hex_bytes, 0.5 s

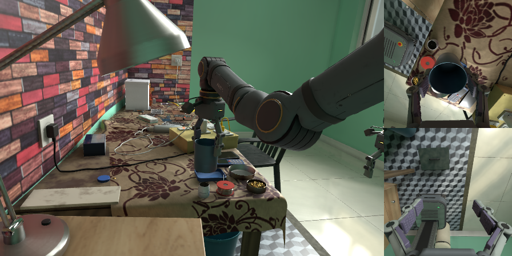R 656 356 790, 0 100 0, 98 0 18, 106. L 57 261 729, 0 100 0, -70 0 72, 71. Camera 381, 1 27 96, 100 -5 0

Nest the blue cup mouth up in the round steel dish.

8028048028008008000012FE6BC8617FA7E1B1F5EC
